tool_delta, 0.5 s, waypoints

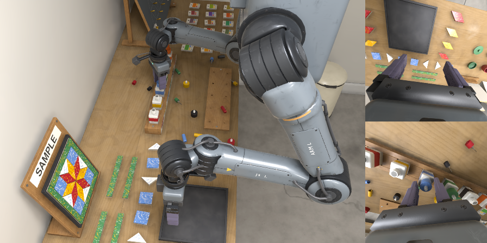R -89 1024 1141, 0 100 0, -45 0 89, 40. L -16 910 519, 0 100 0, -11 0 -99, 94. Base. Camera 1119, 0 74 67, 100 0 0

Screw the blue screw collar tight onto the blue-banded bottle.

R500500500500500500460 L500500500 B500500500
